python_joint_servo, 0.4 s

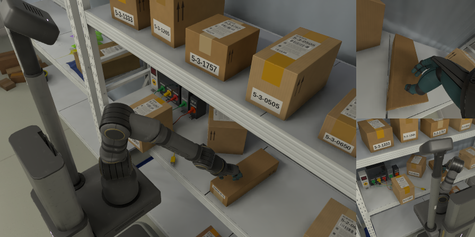R joints 118 13 74 129 20 12 -24, 384 -244 89, 15 18 -97, 79 -62 0, 32, tips 13 17 104, 20 62 105, 5 62 105. Torso joints 450. Base. Camera -236 -681 1029, 49 57 -66, 76 -65 0
arm.servo_j([2.059, 0.233, 1.293, 2.252, 0.351, 0.214, -0.419])
arm.gripper.move(0.032)
arm.move_thumb(0.013, 0.017, 0.104)
arm.move_index(0.020, 0.062, 0.105)
arm.move_middle(0.005, 0.062, 0.105)
torso.move(0.450)
base.move(0.000, 0.000, 0.000)

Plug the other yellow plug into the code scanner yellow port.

arm.servo_j([2.013, 0.223, 1.239, 2.244, 0.349, 0.210, -0.383])
arm.move_thumb(0.014, 0.017, 0.104)
arm.move_middle(0.005, 0.061, 0.105)
